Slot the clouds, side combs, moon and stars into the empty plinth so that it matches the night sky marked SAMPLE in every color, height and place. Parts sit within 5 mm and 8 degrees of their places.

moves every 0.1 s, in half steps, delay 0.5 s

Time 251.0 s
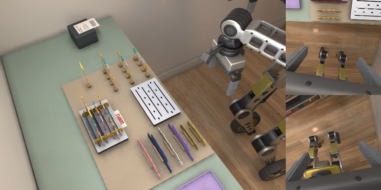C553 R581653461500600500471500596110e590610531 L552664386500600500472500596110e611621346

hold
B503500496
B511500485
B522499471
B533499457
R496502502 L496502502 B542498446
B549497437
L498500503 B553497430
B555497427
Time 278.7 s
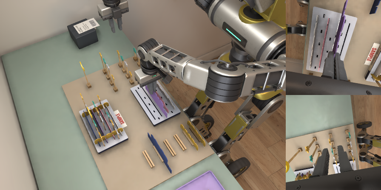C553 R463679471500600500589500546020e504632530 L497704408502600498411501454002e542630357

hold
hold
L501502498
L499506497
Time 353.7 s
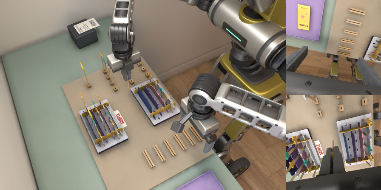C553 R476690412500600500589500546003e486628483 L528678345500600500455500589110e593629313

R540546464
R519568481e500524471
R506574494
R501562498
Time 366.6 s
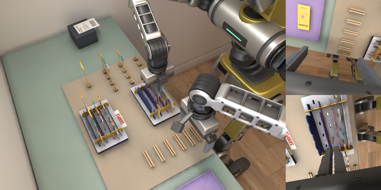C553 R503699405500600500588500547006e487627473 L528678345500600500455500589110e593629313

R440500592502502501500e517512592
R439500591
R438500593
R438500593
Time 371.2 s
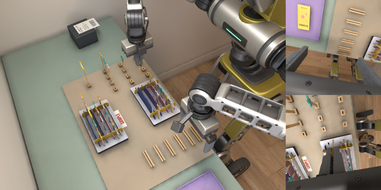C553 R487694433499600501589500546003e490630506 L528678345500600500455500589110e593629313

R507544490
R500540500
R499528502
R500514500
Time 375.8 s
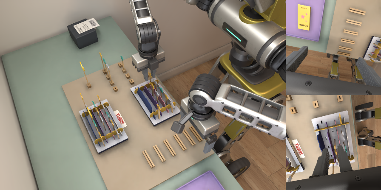C553 R494695419500600500588500547020e487627488 L528678345500600500455500589110e593629313

R440502582e525522561
R448502569e522518547
R461502553e515514531
R475510531e510510521
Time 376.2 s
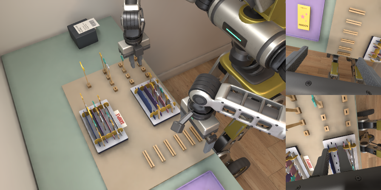C553 R481694437500600500589500546020e490630506 L528678345500600500455500589110e593629313

R487520516
R497526505
R500524500
R500514500
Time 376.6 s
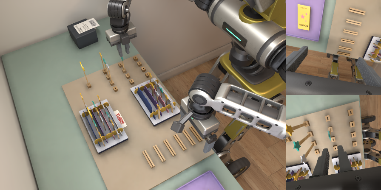C553 R469695453500600500589500546020e495635519 L528678345500600500455500589110e593629313

hold
hold
R500512500
R499524502
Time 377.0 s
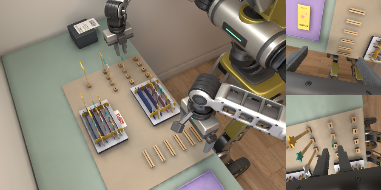C553 R466699456500600500589500546020e496637522 L528678345500600500455500589110e593629313

R499538502
R497544501
R498538499
R500526500
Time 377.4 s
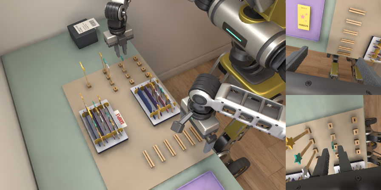C553 R466700456500600500589500546020e496638522 L528678345500600500455500589110e593629313

R500514500
hold
hold
R500500500498500499480
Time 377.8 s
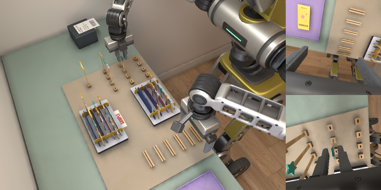C553 R466709457500600501589500546020e495640521 L528678345500600500455500589110e593629313

hold
R500500500500500500500
hold
R500498500
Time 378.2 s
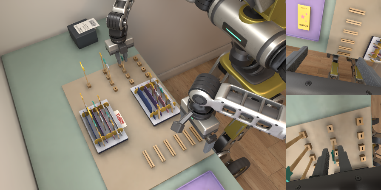C553 R466711456500600501589500546020e495641521 L528678345500600500455500589110e593629313

R500486500
R501470498
R510456488
R523450472e497474486
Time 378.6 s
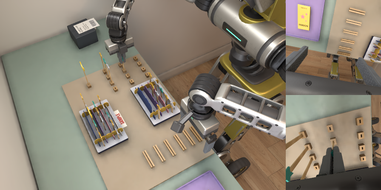C553 R466711456500600500589500546003e495641521 L528678345500600500455500589110e593629313

R540448449e490466472
R552452434e483466456
R562464423e479468444
R565476418e479470437
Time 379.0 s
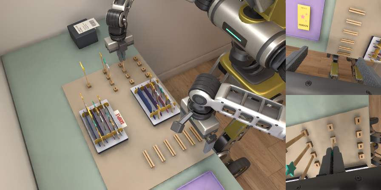C553 R466707456500600500589500546003e495640521 L528678345500600500455500589110e593629313

R566488416e479474429
R565498421e482478424
R555508433
R541518448
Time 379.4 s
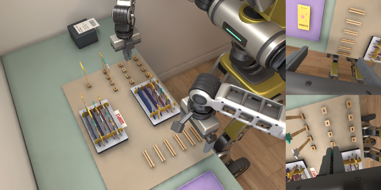C553 R475696444500600500589500546003e493634516 L528678345500600500455500589110e593629313

R522534469
R508544488
R501542498
R502530501
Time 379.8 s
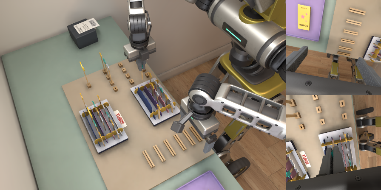C553 R489694427499600501589500546003e489628500 L528678345500600500455500589110e593629313

R502516501
hold
hold
hold
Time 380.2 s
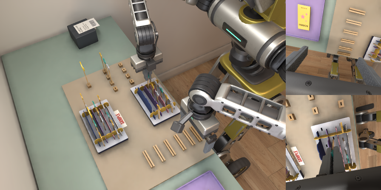C553 R494702422500600500589500546003e486630491 L528678345500600500455500589110e593629313

R498502499
R498506499
R500508500
R500506500
R497504498
R494504498
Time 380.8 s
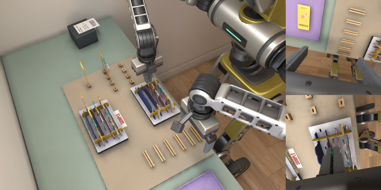C553 R494705422500600500589500546003e486632491 L528678345500600500455500589110e593629313

R502504501
R508504505
R505506503
R498506499
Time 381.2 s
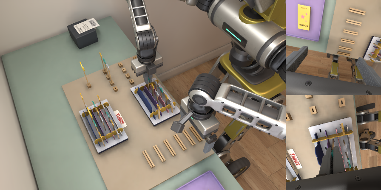C553 R494706422500600500589500546003e485632491 L528678345500600500455500589110e593629313

hold
R498500499
hold
hold
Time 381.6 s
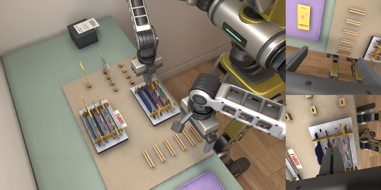C553 R494706422499600500589501546003e485632491 L528678345500600500455500589110e593629313

R499506502
R499510502
R499510502
R500506500
hold
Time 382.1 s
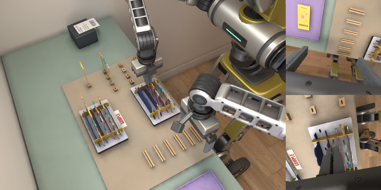C553 R494707422500600500589500546003e485633491 L528678345500600500455500589110e593629313

R500502500500500500510
R500500500500500500505
hold
R500490500e503488499
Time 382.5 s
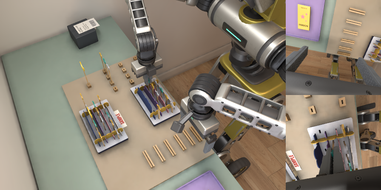C553 R494709422500600500589500546003e485633491 L528678345500600500455500589110e593629313

R500478500
R500470500
R500468500
R500466500
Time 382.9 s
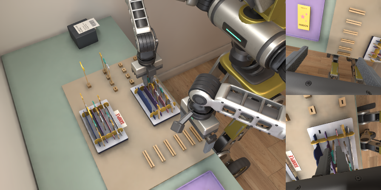C553 R494709422500600500589500546006e485634491 L528678345500600500455500589110e593629313

R497464501500500500514
R482462510
R465462520
R441466533
